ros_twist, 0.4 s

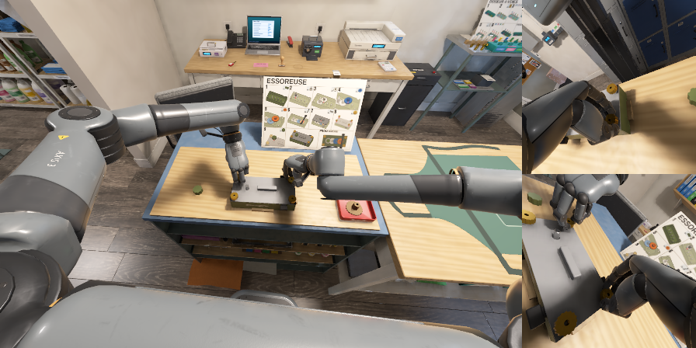R 532 -62 82, -1 0 -100, 82 57 -1, 16, tips 15 30 124, 25 62 124, 6 63 125, -14 43 56. L 524 139 81, 0 0 -100, 90 44 0, 16, tips 18 -30 123, 25 -63 125, 6 -62 124, -13 -42 57. Base. Head 6 53. Camera 125 7 643, 60 6 -80, 10 -99 0

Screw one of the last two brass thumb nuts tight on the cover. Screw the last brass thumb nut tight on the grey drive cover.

right_twist: {linear: {x: 0.002, y: 0.001, z: 0.000}, angular: {x: 0.01, y: 0.00, z: -1.65}}
right_gripper: {position: 0.001}
right_thumb: {thumb_x: 0.003, thumb_y: 0.000, thumb_z: -0.002}
right_index: {index_x: 0.000, index_y: 0.000, index_z: 0.000}
right_middle: {middle_x: 0.000, middle_y: 0.000, middle_z: 0.000}
right_ring: {ring_x: 0.000, ring_y: 0.000, ring_z: 0.000}
left_twist: {linear: {x: 0.002, y: 0.000, z: 0.000}, angular: {x: -0.01, y: 0.01, z: -1.64}}
left_gripper: {position: 0.001}
left_thumb: {thumb_x: -0.004, thumb_y: -0.001, thumb_z: 0.002}
left_index: {index_x: 0.000, index_y: 0.000, index_z: 0.000}
left_middle: {middle_x: 0.000, middle_y: 0.000, middle_z: 0.000}
left_ring: {ring_x: -0.001, ring_y: -0.004, ring_z: -0.004}
cmd_vel: {linear: {x: 0.000, y: 0.000}, angular: {z: 0.000}}
head: {pan: 0.00, tilt: 0.00}
